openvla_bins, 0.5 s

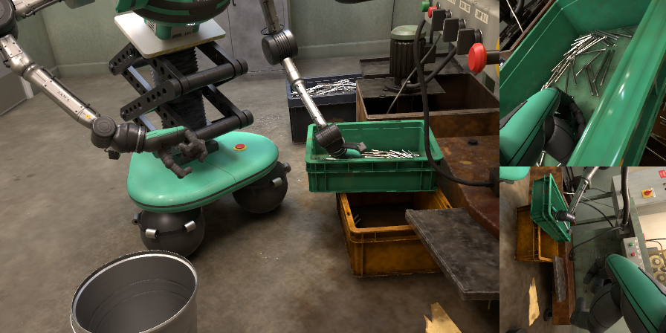R -114 3 1076, 72 70 1, 61 -63 48, 13, tips 17 27 106, 17 67 108, 7 44 74, -10 40 65, -21 39 59. L 333 44 1541, 11 89 45, -66 40 -63, 0, tips 17 -38 106, 19 -51 106, 6 -44 70, -10 -40 62, -21 -39 56. Camera 952, -10 -88 -46

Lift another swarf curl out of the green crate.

195 83 175 156 102 116 34 128 128 128 128 128 128 128 128 128 128 128 128 128 128 128 127 117 125 128 128 128 2 128 128 128 128 128 128 128 128 125 128 128 126 127 127 125
